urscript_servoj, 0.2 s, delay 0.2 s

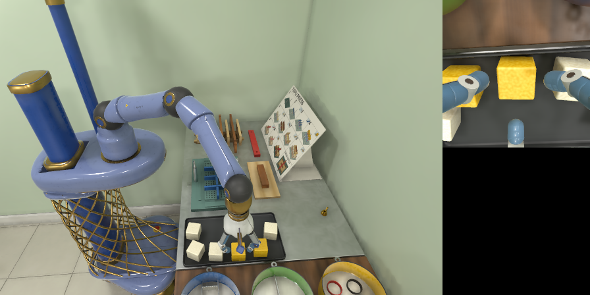R joints 24 65 -40 65 42 63 149, 496 -409 76, 2 2 -100, -83 56 -1, 61, tips 0 -38 147, 33 19 146, -33 19 147. Torso joints 575. Base. Camera 420 -879 817, 5 80 -60, 100 -8 -2
servoj([0.4230, 1.1411, -0.6911, 1.1291, 0.7354, 1.1049, 2.6004])
rq_move(146)
set_thumb([0.000, -0.038, 0.147])
set_index([0.033, 0.019, 0.146])
set_middle([-0.033, 0.019, 0.147])
set_torso([0.575])
set_base([0.000, 0.000, 0.0000])

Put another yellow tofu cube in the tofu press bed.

servoj([0.4180, 1.1908, -0.6826, 1.1214, 0.7388, 1.0595, 2.6031])
set_middle([-0.033, 0.018, 0.146])
set_base([0.000, 0.000, -0.0001])
